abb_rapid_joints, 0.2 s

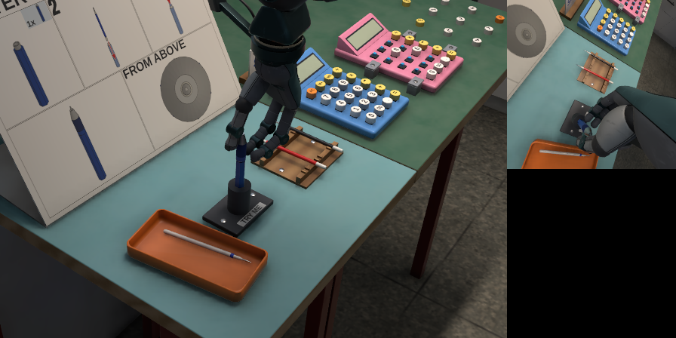R joints -9 19 99 63 113, 553 103 118, 14 58 -80, -20 -78 -60, 26, tips 15 26 124, 21 68 125, 4 67 125. Torso joints 489. Camera 70 752 735, 45 -63 -63, -79 -61 5
MoveAbsJ [-8.9,18.8,98.5,63.0,113.0], vmax, fine, tool0;
g_MoveTo 26.4;
Set_thumb [14.9,26.1,124.3];
Set_index [20.9,67.8,125.4];
Set_middle [3.8,67.2,125.4];
Set_torso [489.3];

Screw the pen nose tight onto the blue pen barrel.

MoveAbsJ [-7.9,21.1,95.2,63.5,83.6], vmax, fine, tool0;
g_MoveTo 26.7;
Set_thumb [15.0,26.2,124.3];
Set_index [20.9,67.7,125.3];
Set_middle [3.8,67.8,125.4];
